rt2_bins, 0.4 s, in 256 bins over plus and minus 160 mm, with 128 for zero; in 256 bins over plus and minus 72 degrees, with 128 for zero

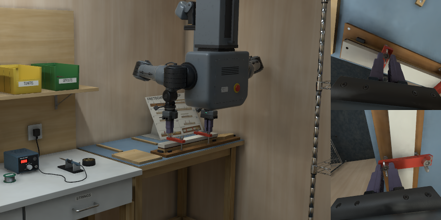R 335 -362 1005, 0 0 -100, 100 4 0, 16. L 429 -121 1017, 0 0 -100, 23 -97 0, 16. Base. Camera -1492 1838 1588, 70 -70 -16, -71 -71 1

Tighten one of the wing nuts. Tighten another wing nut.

0 128 128 127 128 128 128 255 128 127 118 128 128 131 255 128 128 128
